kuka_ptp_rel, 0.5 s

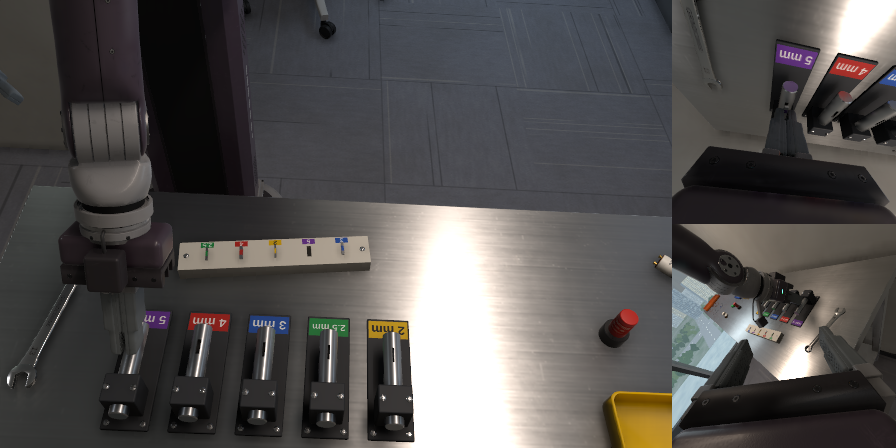R joints 20 2 84 96 -74 -68 -158, 358 -84 984, 53 76 -39, 65 -65 -38, 94. L joints -15 37 51 74 34 -14 -20, 532 90 865, 50 0 -86, 0 100 0, 4. Torso joints 785. Camera 803 285 1443, -60 3 -80, -2 100 5

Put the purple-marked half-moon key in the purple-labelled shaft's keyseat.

R: PTP_REL {A1 -0.19, A2 0.04, A3 -0.14, A4 -0.08, A5 0.11, A6 0.08, A7 0.23}
L: PTP_REL {A1 -0.01, A2 1.61, A3 0.27, A4 -1.57, A5 -0.60, A6 -0.21, A7 0.64}
L: GRIP(0.0)
